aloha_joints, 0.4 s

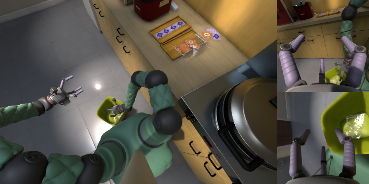R joints 15 79 50 63 132 39 -4, 392 65 395, 38 65 -66, 58 -72 -37, 75. L joints 26 29 25 99 65 76 40, 478 110 880, 14 -99 -7, -95 -15 28, 102. Torso joints 100. Camera 24 -28 1546, 32 -19 -93, -51 -86 0
[0.446, 0.509, 0.429, 1.732, 1.126, 1.328, 0.694, 1.00, 0.263, 1.371, 0.871, 1.093, 2.311, 0.686, -0.077, 0.74, 0.100]

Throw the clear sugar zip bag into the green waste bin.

[0.446, 0.509, 0.429, 1.732, 1.127, 1.327, 0.694, 1.00, 0.255, 1.347, 0.887, 1.113, 2.320, 0.699, -0.083, 0.74, 0.100]
